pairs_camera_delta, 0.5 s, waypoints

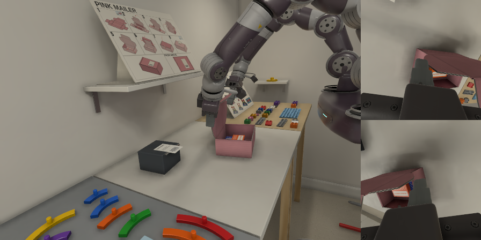R 246 -88 1084, -30 95 -7, 43 20 88, 0. L 105 10 770, 4 71 70, 25 -69 68, 0. Base. Camera 1181, -8 -96 -27

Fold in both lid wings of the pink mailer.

R: position x=+1 y=+8 z=-27 rotation rx=-0.1 ry=-1.1 rz=-0.5 | L: position x=+24 y=-4 z=+9 rotation rx=+0.2 ry=-1.1 rz=-0.7 | base forward=+0 left=+0 turn_left=+0.0
